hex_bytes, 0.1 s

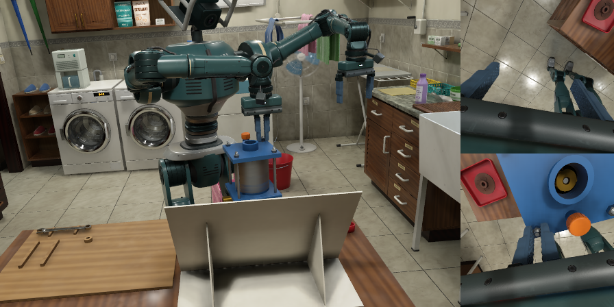R 74 358 1172, 0 100 0, -99 0 -16, 12. L 397 295 1357, 0 100 0, -91 0 -41, 110. Base. Camera 1463, -2 33 95, 100 6 0

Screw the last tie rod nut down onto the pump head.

7FF7FF80480A810AB7FFF800800800800800800000800800800
